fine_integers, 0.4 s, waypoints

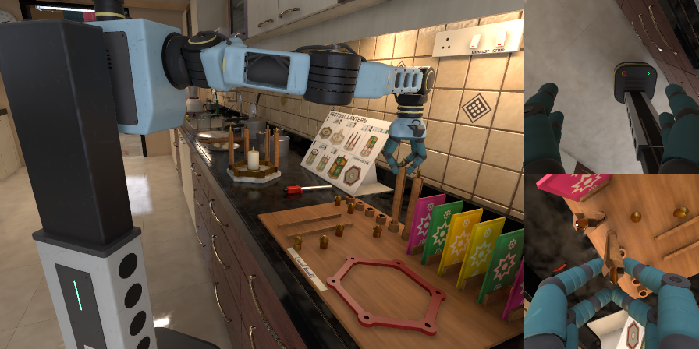R 283 -684 190, 0 -1 -100, -19 98 -1, 15, tips 18 -14 130, 19 18 131, -19 5 127, -19 -6 127. L 378 249 360, 0 0 -100, 0 -100 0, 112, tips 19 66 131, 19 -66 131, -19 -66 131, -19 66 131. Base. Camera -524 -570 415, 89 31 -32, 33 -94 1
28345,-68359,18988,-3068,31251,-142,1549,1846,-1418,13026,1857,1751,13054,-1857,521,12700,-1857,-603,12693,37805,24907,35969,31412,14,-24,11170,1858,6611,13104,1857,-6608,13104,-1857,-6608,13104,-1857,6614,13101,0,0,0

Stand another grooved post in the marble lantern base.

31174,-61184,23143,-4915,31031,-94,88,1846,27,12448,1857,-534,12054,-1857,-531,12146,-1857,516,12134,37775,24929,35972,31416,13,-13,11170,1858,6611,13104,1857,-6608,13104,-1857,-6608,13104,-1857,6614,13101,2,-1,-2
